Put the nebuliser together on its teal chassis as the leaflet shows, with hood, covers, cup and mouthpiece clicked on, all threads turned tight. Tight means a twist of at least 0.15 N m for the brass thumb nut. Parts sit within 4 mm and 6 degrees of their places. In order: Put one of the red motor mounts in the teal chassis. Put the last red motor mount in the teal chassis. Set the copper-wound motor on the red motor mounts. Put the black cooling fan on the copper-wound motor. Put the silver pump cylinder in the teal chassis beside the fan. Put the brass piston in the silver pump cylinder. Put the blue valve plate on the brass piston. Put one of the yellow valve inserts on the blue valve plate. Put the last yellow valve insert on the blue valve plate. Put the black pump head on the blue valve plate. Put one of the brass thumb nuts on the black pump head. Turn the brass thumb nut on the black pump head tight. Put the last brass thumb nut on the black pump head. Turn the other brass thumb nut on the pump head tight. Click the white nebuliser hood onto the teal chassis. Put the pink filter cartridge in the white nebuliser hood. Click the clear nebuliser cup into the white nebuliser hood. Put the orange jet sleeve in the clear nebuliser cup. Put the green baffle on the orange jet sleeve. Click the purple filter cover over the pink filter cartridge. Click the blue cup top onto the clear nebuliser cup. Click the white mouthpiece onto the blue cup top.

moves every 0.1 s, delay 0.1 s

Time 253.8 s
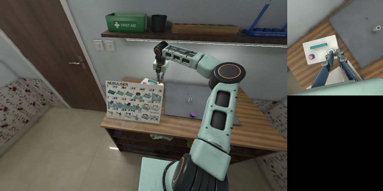C545 R533619417513596524586501449014e573555329

R493507509
hold
R500500500
hold
hold
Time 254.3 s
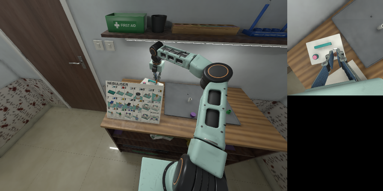C545 R531621420514596525586501449014e571557331

R500504500
R500509500
R500511500
R501510500501500501500
R501508500
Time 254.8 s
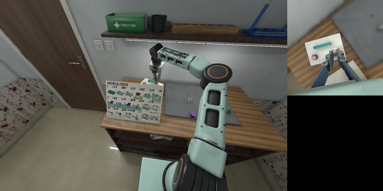C545 R531625420514596525586501449014e572558331

R500506500
R500505500
R500504500
R500503500
R500503500
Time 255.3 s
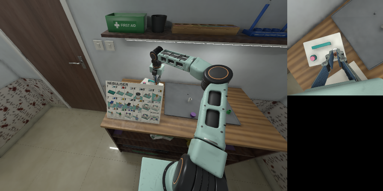C545 R531628420513596525586502449014e573559331

hold
hold
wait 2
R500501500500500500511
hold
hold
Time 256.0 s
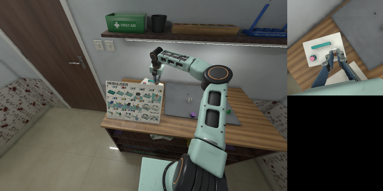C545 R531629420513596525586502449018e573560331

hold
hold
hold
R500489500e498499501
R503479500
R514481495500501500500
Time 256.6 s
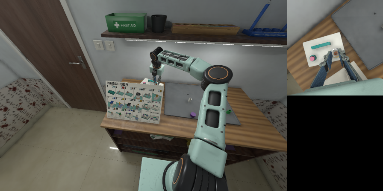C545 R531625420513596525586502449025e573558330

R528489490500502500503
R539495487499503500500e528495481
R547498484499503500504e532497479
R550500483500503500500e533497476
R550501482500503500503e531497474
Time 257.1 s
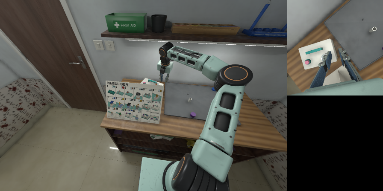C545 R550621413514596525584502445031e588555319

R548502482499503500500e528498474
R549503483499503500500e526499474
R549503483499503500500e525500473
R549503483500503499505e523501474
R549504483500503499500e521502475
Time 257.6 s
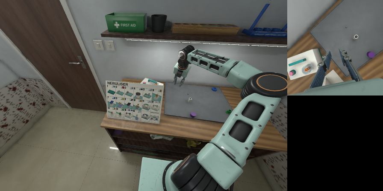C545 R577622403515596524580502441035e602554304

R549505483499503500500e519503475
R548505483499503500500e517504476
R548505483500503500504e516505476
R548505484500503499500e514505477
R549506483500503499500e513506479
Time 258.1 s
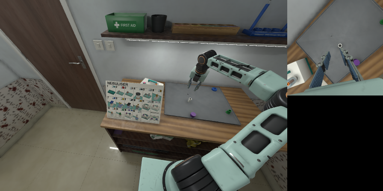C545 R604625393517596523577502436043e612556290

R549507483500503500500e512505479
R549507483500503500500e511507481
R548507483500503499500e510509483
R548509483500503499503e509509485
R548509483500503500500e508509487
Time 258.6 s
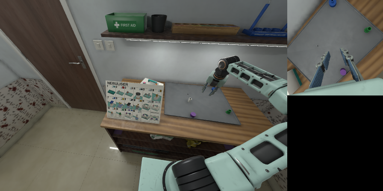C545 R631629383518596522573501432043e618561280

R549510483500503499500e507509488
R548511484500503499500e507512490
R548512484500503499500e506512493
R548513483500503499500e505512493
R547515483500503499500e505515496
